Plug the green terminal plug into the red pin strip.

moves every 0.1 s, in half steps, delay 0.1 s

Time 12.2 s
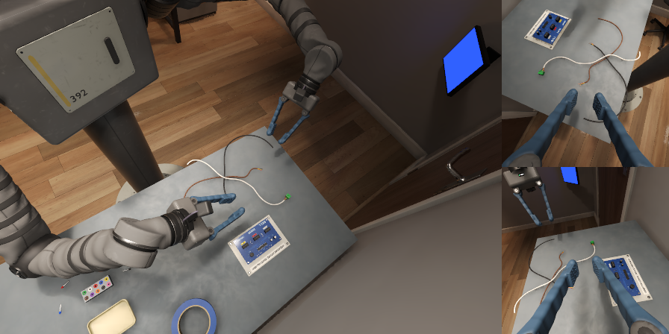C563 R513654299570555546555499417027e397666266 L541662359467581451420503560030e527604463

R614574544483494520500e612438477 L466458586493448508500
R615574543483494520500e614434485 L469458587493448508500
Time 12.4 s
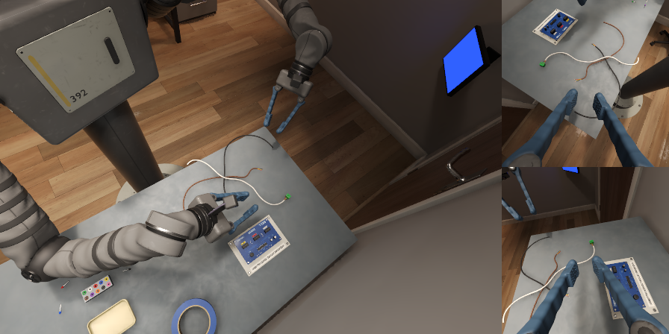C563 R523660302565561544557499418027e406662264 L538659366473580446412503548030e521595472

R615574543485494519500e620428496 L469458587494448505500
R614574544485494519500 L473462577494454505500
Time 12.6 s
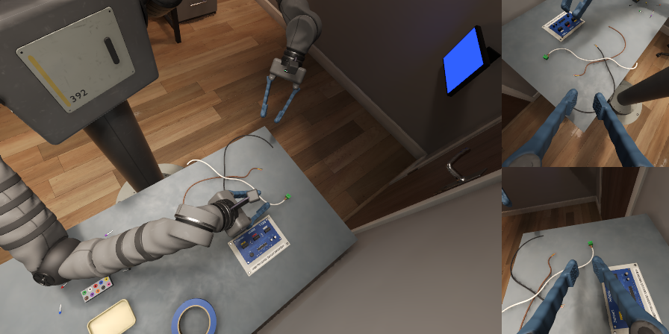C563 R532665306561567543559499419027e415657262 L535655373479578441406502535030e512584480

R608572543485494519500e622430531 L477468564496462505500
R596568540484494522500e616428536 L486480541497474504500
